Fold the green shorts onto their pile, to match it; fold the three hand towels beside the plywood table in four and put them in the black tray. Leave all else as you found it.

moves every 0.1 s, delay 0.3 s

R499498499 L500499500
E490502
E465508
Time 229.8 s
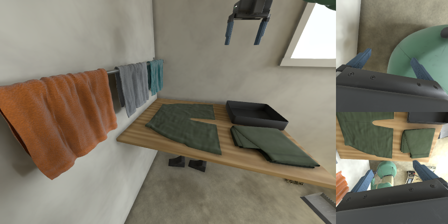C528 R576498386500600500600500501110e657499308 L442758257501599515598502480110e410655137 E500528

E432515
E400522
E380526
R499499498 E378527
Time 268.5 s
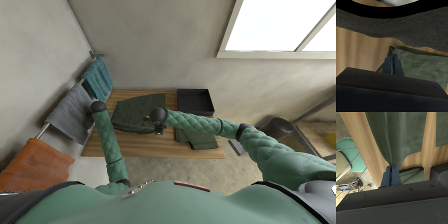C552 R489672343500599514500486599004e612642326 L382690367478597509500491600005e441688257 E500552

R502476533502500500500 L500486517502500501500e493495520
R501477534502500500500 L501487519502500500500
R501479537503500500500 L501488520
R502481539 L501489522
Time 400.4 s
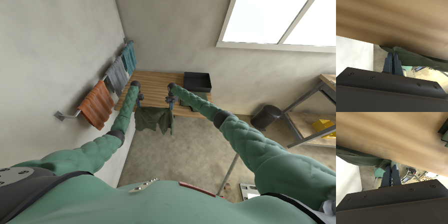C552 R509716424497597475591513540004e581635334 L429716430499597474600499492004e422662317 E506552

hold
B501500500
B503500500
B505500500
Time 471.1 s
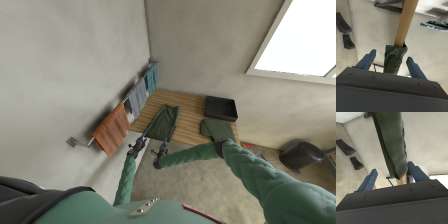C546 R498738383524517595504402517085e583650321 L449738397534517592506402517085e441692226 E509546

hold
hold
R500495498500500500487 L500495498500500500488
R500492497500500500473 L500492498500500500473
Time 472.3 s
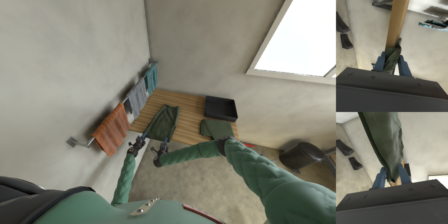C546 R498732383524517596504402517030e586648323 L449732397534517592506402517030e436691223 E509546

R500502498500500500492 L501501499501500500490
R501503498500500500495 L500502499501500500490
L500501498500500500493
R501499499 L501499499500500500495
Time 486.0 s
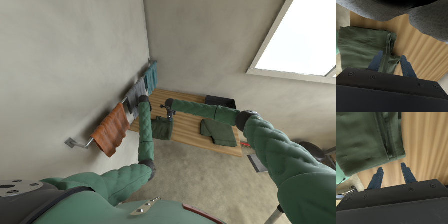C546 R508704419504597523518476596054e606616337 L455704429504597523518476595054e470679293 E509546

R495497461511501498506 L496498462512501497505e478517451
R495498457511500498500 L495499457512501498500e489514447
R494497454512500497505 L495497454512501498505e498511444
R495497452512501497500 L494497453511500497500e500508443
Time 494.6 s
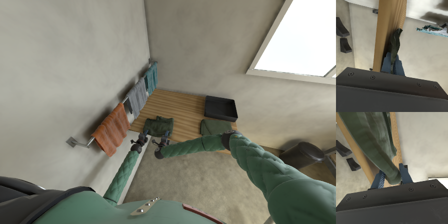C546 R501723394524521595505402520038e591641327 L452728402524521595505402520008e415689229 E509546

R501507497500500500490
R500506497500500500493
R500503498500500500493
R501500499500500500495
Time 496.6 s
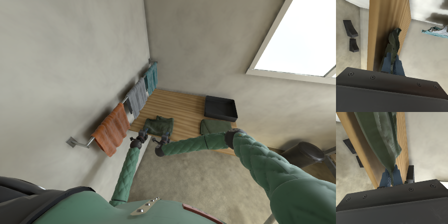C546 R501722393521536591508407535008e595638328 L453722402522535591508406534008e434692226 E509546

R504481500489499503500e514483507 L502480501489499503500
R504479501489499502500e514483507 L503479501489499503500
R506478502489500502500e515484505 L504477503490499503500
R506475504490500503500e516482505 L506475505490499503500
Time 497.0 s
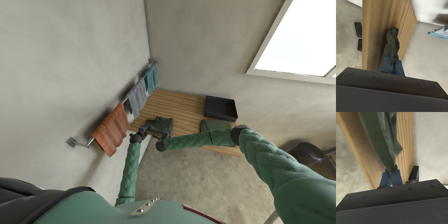C546 R501716393519549585511413548008e601633330 L453715403519549585511413548008e446692229 E509546

R510474506490499503500e517480505 L509474506490499502500
R513471508490499502500e519478505 L512471509490499502500
R516471510491500502500e519477505 L515471510490499502500
R518470512490500502500e520475504 L518469511490500503500
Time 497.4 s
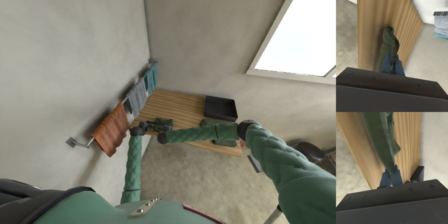C546 R504705395516564575513423563008e610623333 L456705405516563576513423562008e457692239 E509546

R519469512490499502500e521475503 L519469511490500503500e505495543
R519469512490499502500e520475502 L518469510490499502500e489496544
R519471510490500502500e519477501 L518470508490499502500e491496543
R517471507491500502500e518478500 L517472506491500502500
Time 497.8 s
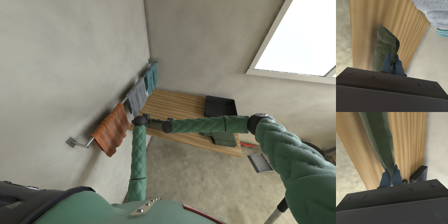C546 R511693400513575565514433573008e619612334 L462693410513574566515433573008e462691254 E509546

R518471506493500502500e517480499 L518472505492500502500
R518473504494499501500e516482498 L518473503494499501500
R519474504495499501500e516482497 L519474502495499501500
R518475503495499501500 L519475502495499501500e502492529
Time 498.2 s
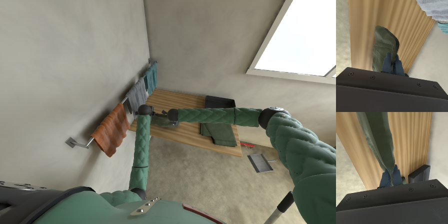C546 R519681404511583555516444581008e628603334 L470681413511583555516444581008e462689268 E509546

R518477502496499501500 L518476501495499501500e490493530
R517478501496499501500 L516478500496499501500e495493528
R517480501496499500500 L515480500496499500500e506492523
R516480500496499500500 L516481499496499500500
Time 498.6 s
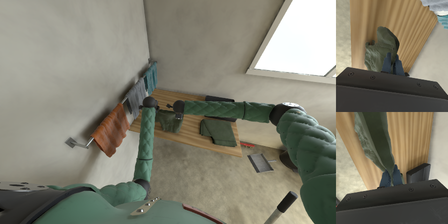C546 R526671406509586549515450585008e635595332 L478671415509587549515450585008e462686278 E509546

R516482500496500501500 L515483499496500501500
R514484499497500501500 L514484498497500501500
R512486499497499500500 L512486498497499500500
R510488499 L510487498498499500500
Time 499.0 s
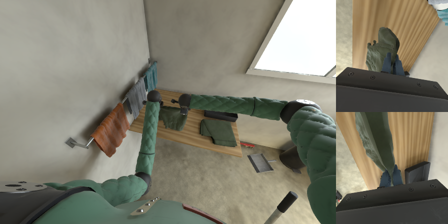C546 R534664406507589544515455588008e641589329 L485663415507589544515455588008e466683285 E509546

R505492499498500500500 L505492498
R501496498499500500500
L498499499499500500500
hold
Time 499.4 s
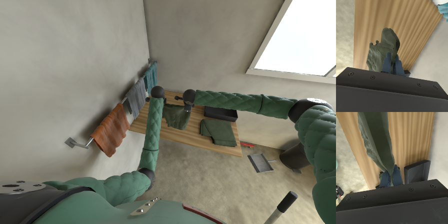C546 R538659407507591542514458590008e644586327 L489659414507590542514457589008e469681288 E509546

hold
R499499499
hold
R498498499 L498498499
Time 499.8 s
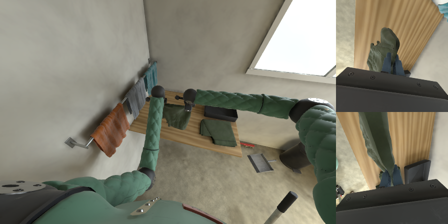C546 R538659407507591542514458590008e645586327 L489659414507591541514458590008e470681288 E509546

R497498498 L497498498
hold
hold
hold
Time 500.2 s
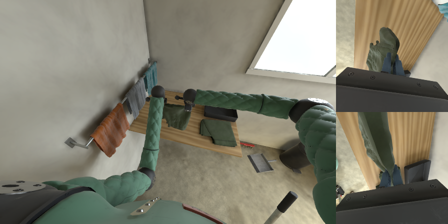C546 R538659407507591542514458590008e644586327 L489659414507591541514458590008e469681288 E509546

hold
hold
hold
hold
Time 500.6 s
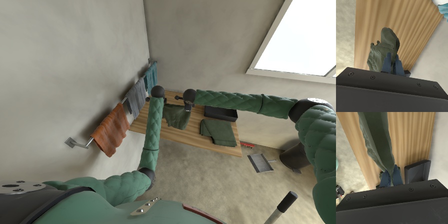C546 R538659406507591542514458590008e644586327 L489659414507591541514458590008e469681288 E509546

L498498499e494499506
Le484500509
Le481500510
hold
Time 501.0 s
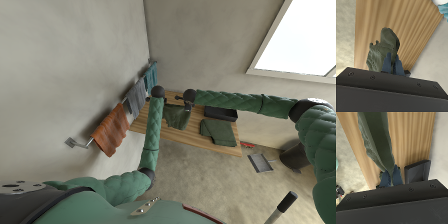C546 R538659406507591542514458590008e644586327 L489659414507591541514458590008e468681288 E509546

hold
hold
hold
R499498499 B501496499
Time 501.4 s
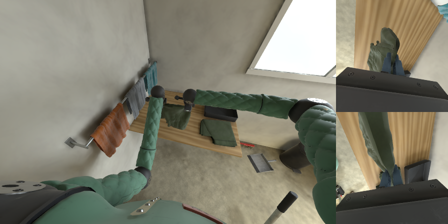C546 R538659406507591542514458590008e645586327 L489659414507591541514458590008e464681290 E509546

B504485497
B508473496
B511464494
B512458492
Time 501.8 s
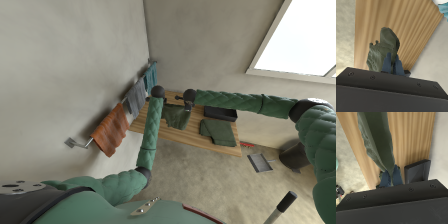C546 R538659407507591542514458590008e645586327 L490659414507591541514458590008e464681290 E509546

B512457492
B511461493
B509470494
B506481496
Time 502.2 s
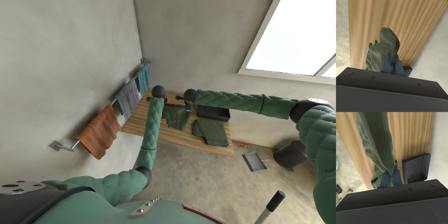C546 R539660407507591542514458590008e645586327 L490659414507591541514458590008e464681290 E509546

hold
hold
B500500499
B501498500
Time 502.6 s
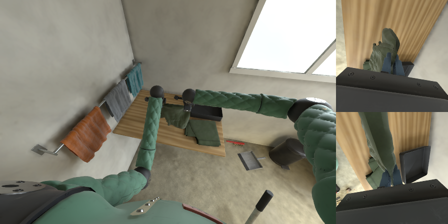C546 R535659406506591542514458590008e640586328 L486659414506591541514458590008e460681289 E509546

B501496500
B501495499
B501495499
B502494499
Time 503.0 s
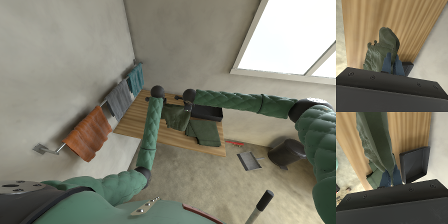C546 R539659407507591542514458590008e646586328 L490659414507591541514458590008e465681290 E509546

B502493499
B502493499
B502493499
B503491499
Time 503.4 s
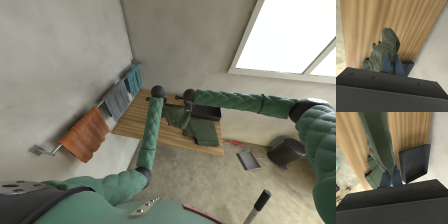C546 R538659406507591542514458590008e644586327 L489659414507591541514458590008e463681290 E509546

B503490498
B503490498
B503490498
B503490498
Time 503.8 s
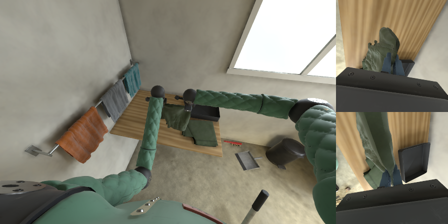C546 R538659407507591542514458590008e645586327 L489659414507591541514458590008e464681290 E509546

B503490498
B503490498
B503489498
B503489498
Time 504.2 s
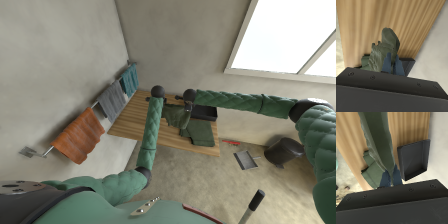C546 R538659406507591542514458590008e644586327 L489659414507591541514458590008e463681290 E509546

B503490498
B503490498
B503490499
B503490499
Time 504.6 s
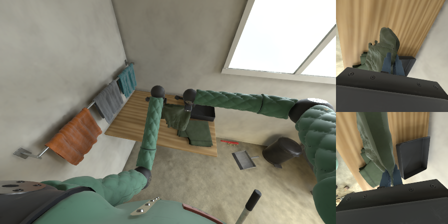C546 R538659407507591542514458590008e644586327 L489659414507591541514458590008e463681290 E509546

B502491498
B502492498
B503492499
B503492499
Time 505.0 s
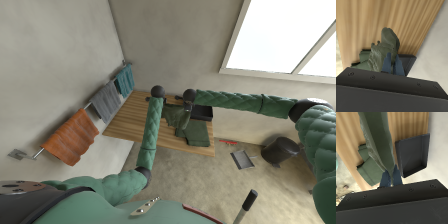C546 R538659406507591542514458590008e644586327 L489659414507591541514458590008e464681290 E509546

B502493499
B501494499
B501495499
B501496499
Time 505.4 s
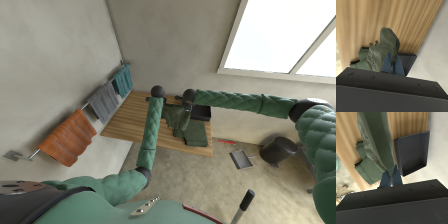C546 R538659407507591542514458590008e644586327 L489659414507591541514458590008e463681290 E509546

B501497499
B501497499
hold
hold
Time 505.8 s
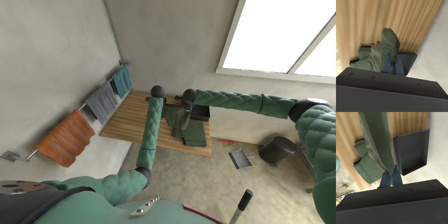C546 R538659406507591542514458590008e644586327 L489659414507591541514458590008e463681290 E509546

hold
hold
hold
hold
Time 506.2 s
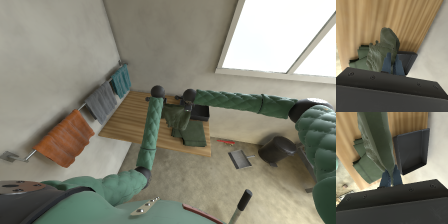C546 R538659406507591542514458590008e644586327 L489659414507591541514458590008e463681290 E509546

hold
hold
hold
hold
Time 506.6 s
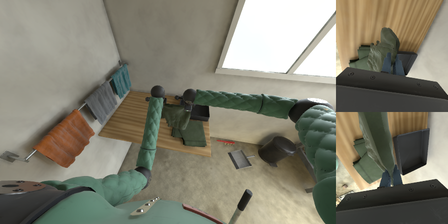C546 R538659407507591542514458590008e645586327 L489659414507591541514458590008e464681290 E509546

hold
hold
hold
hold
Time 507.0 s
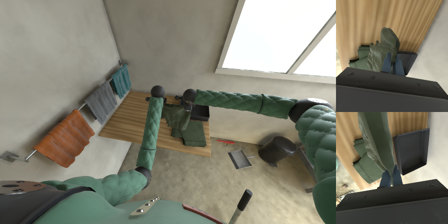C546 R538659406507591542514458590008e644586327 L489659414507591541514458590008e464681290 E509546

hold
hold
hold
hold
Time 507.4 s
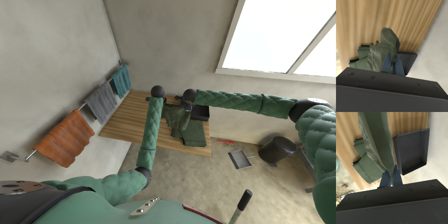C546 R538659406507591542514458590008e645586327 L489659414507591541514458590008e464681290 E509546

hold
hold
hold
hold
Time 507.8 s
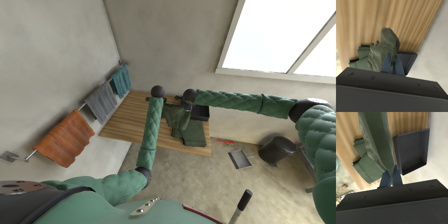C546 R538659406507591542514458590008e645586327 L489659414507591541514458590008e464681290 E509546

hold
E497500
E485500
E469500
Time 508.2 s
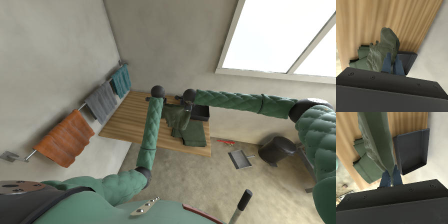C546 R538659406507591542514458590008e645586327 L489659414507591541514458590008e464681290 E509546

E462500
E471500
hold
hold
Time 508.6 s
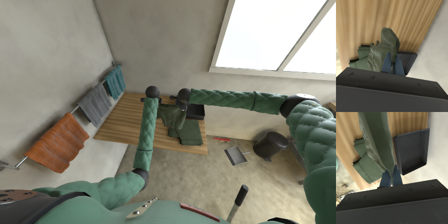C546 R521659409503591542506458590008e635586340 L472659412503591542506458591008e458681286 E503546

hold
hold
hold
hold
hold
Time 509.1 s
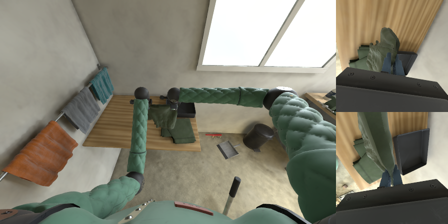C546 R511659410500591542501458591008e628586347 L462659410500591542501458591008e455681283 E500546

hold
R506498496 L506498496
R514498494 L513498493
R519498492500499500500 L518498491500499500500
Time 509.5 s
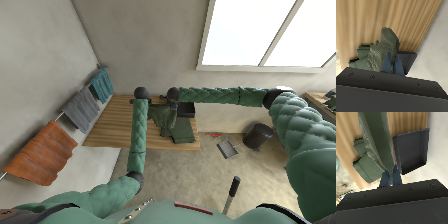C546 R511659410500591542501458591008e628586347 L462659410500591542500458591008e455681283 E500546

R520498491 L519499490
R521498491500499500500 L520499489500499500500e508500497
R521498490500499500500 L521498488500499500500e498501499
R522498489500499500500 L521498487500499500500e490501500
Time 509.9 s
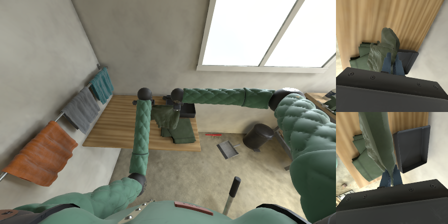C546 R518659407500591542500458591008e635586343 L468659407500591542500458591008e459682281 E500546

R522499487500499500500 L522499486500499500500e496501499
R522498486500498500500 L522499485500499500500e505501496
R524498484 L523499483500499500500e502502497
R524498484500499500500 L522498482501498500500e502502496
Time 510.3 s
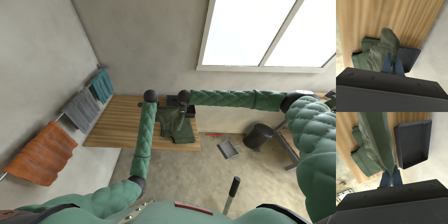C546 R528659403499590543499457590008e644585337 L478659402499591542498458591008e458683278 E500546

R522498482500499499500 L521498481e498501497
R520498481500498499500 L520499480500499500500e500501496
R519498480 L518499479500499500500e503501494
R517499479500499500500 L517499478500498500500e500502494
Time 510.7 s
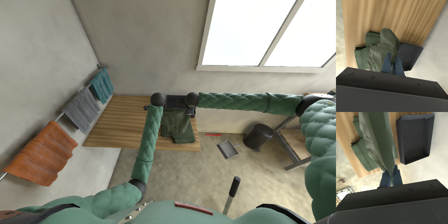C546 R538659397498590543496457590008e654583330 L488659395498590543496457590008e458684275 E500546

R516498479500498500500 L516499477e500502494
R514498477500498500500 L514499475500499500500e504503491
R511498476500498500500 L512499474500498499500e507503487
R508499474 L509499474
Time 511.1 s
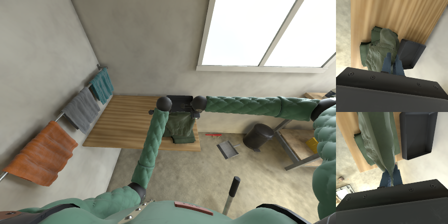C546 R546659389497590543494457590008e662582322 L496659387497590544495456590008e458686270 E500546

R506499473500499500500 L506499473500499500500
R503502467499499500500 L504502468499499500500
R502505462e509502487 L503504463498499500500e500505477
R501508462498500499500e507503489 L502507461498500500500e496506474
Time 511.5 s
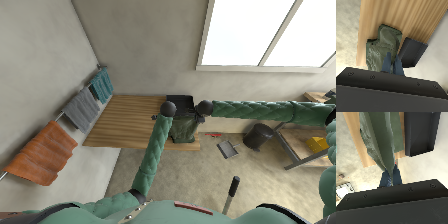C546 R550659380496590543493456590008e666581316 L500659378497590544493456590008e459687265 E500546

R501510465e506505490 L500510462498500500500e496505472
R500513476497500500500 L500513472497500500500e499504478
R499517486495500500500 L500516482496500500500e501502486
R499525495493500499500 L500523493494500500500e502501492
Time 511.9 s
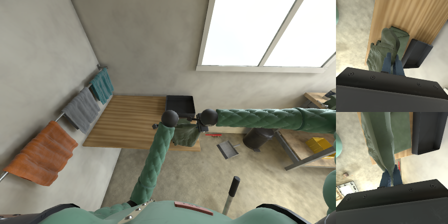C546 R552663364497591542492458590008e671583310 L502663361497591542492458590008e458690250 E500546

R499532499492500499500 L499530498492500500500e503500495
R499535502492500499500 L498535501491500499500e504500496
R499533502492500499500 L499535502492500499500e504500498
R499527504492500499500 L499529503492500499500e505499503
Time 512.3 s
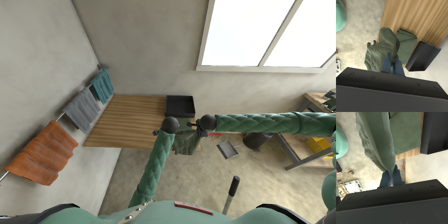C546 R552674361497594534492466594008e669587312 L503673357497594534492465593008e458691244 E500546

R499520506492500500500 L498523506492500499500e507498510
R498515514492500500500 L498517513493500499500e509497519
R497513521493500499500 L498514520493500500500e506497528
R497510526493500499500 L497511526493500500500e499496537
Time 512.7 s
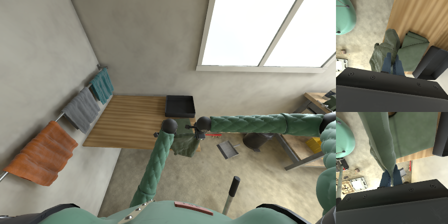C546 R552687363498597522492478597008e665591315 L503686359498597523492477597008e459691243 E500546

R496509526493500500500 L496510528493500499500e499494538
R497508524494500500500 L496508525494500499500e502494533
R497507522495500499500 L497508521494500499500e498494532
R498506519496500499500 L497507519495500500500e495494531
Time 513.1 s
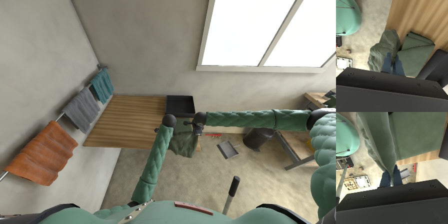C546 R551692372499599513492487599008e661592320 L502692368498599514492486599008e460690251 E500546

R497506518496500500500 L497506518496500500500e492493531
R498506517496500500500 L498506517496500499500e496493528
R498505517496500500500 L498506518496500499500e501492526
R498504515496500500500 L498505516496500500500
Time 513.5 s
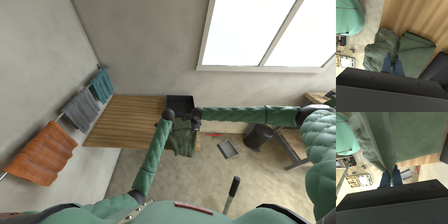C546 R550696381500600506491494599008e655593325 L501696377499600506491494599008e458688263 E500546

R498504514496500499500 L498504514496500500500
R498504512497500499500 L499504512497500499500
R499502510498500500500 L498502510498500499500
R499500505 L498500506
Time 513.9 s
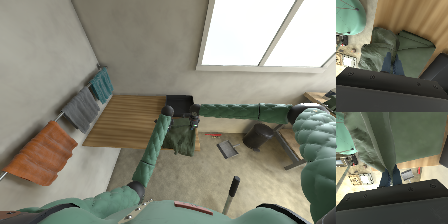C546 R550699389500600498491502600008e649594330 L500699385500600499491501600008e458685273 E500546

hold
hold
hold
L499499499
